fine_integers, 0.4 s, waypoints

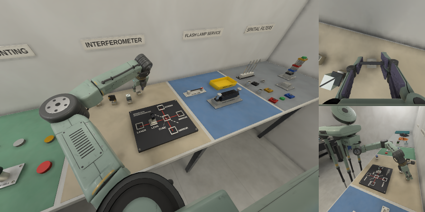R 859 -105 59, 47 12 -87, 28 -96 1, 47. Base. Camera 233 -29 493, 66 -25 -70, -35 -94 0
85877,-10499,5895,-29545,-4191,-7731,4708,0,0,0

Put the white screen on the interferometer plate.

83259,-11723,11576,-29831,-3246,-7785,3776,16,-7,-2
